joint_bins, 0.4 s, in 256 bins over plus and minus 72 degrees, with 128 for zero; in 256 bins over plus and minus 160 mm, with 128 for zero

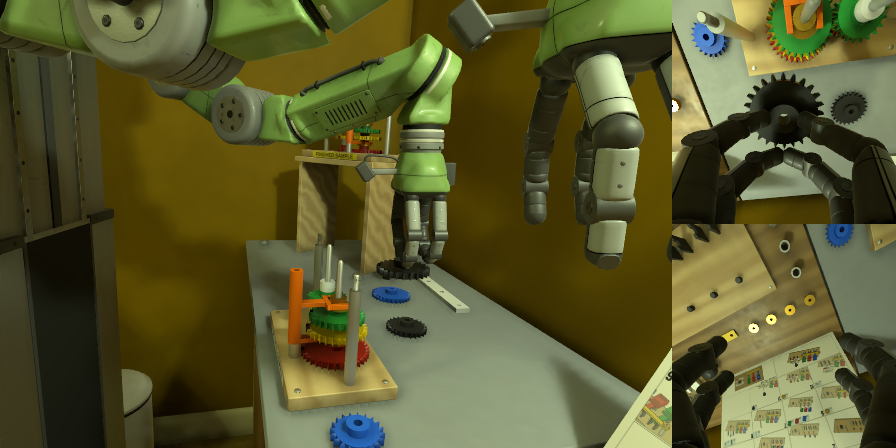R joints 15 -19 87 53 67 -155 -26, 486 -306 298, 9 -2 -100, 21 98 0, 100, tips 18 -58 146, 18 58 146, -18 58 146, -18 -58 146. L joints -29 -18 69 56 48 -133 -8, 447 -1 185, 5 0 -100, -7 100 -1, 21, tips 18 18 146, 18 -19 146, -18 -6 142, -18 6 142. Torso joints 827. Base. Camera 320 -546 335, 2 98 -20, 100 0 5

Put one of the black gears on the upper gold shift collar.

128 129 128 128 128 128 128 202 128 128 128 128 128 128 128 128 128 128 128 128 120 94 150 145 135 118 143 13 128 128 128 128 128 128 128 128 128 128 128 128 128 128 128 128
